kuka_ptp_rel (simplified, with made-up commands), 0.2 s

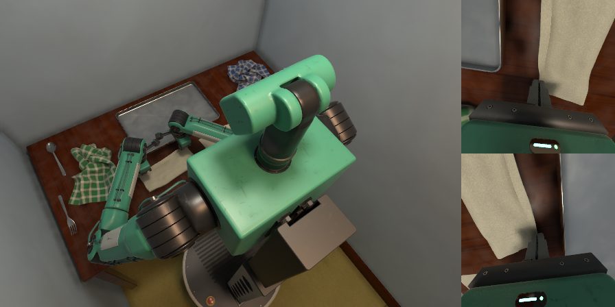R joints 23 1 -42 81 16 -97 -49, 525 -3 823, 0 0 -100, 100 0 0, 2. L joints 20 28 -43 95 34 -92 -51, 505 197 822, 0 0 -100, -100 1 0, 2. Torso joints 808. Base. Camera -109 282 1996, 36 -34 -87, -57 -82 9

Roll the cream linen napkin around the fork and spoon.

R: PTP_REL {A1 0.16, A2 -0.11, A3 -0.11, A4 -0.58, A5 -0.13, A6 0.21, A7 -0.02}
R: GRIP(0.0)
L: PTP_REL {A1 0.21, A2 -0.19, A3 -0.07, A4 -0.62, A5 -0.02, A6 0.27, A7 -0.23}
L: GRIP(0.0)
